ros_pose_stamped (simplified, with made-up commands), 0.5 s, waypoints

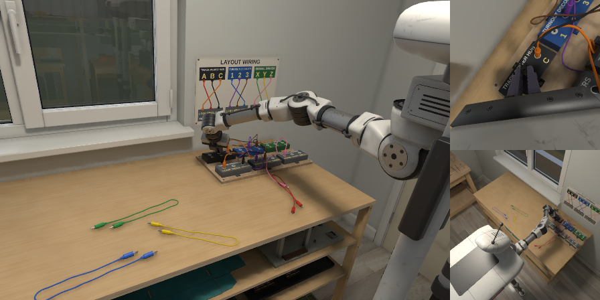R 986 63 62, 47 -46 -75, -70 -71 0, 11. Base. Camera -75 671 616, 78 -47 -41, -49 -87 7
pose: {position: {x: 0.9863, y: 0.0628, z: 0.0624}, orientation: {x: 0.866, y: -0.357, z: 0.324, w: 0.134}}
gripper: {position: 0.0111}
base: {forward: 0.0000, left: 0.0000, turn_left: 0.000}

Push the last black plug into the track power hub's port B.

pose: {position: {x: 0.9864, y: 0.0624, z: 0.0583}, orientation: {x: 0.868, y: -0.356, z: 0.319, w: 0.131}}
gripper: {position: 0.0000}
base: {forward: 0.0001, left: 0.0000, turn_left: 0.000}
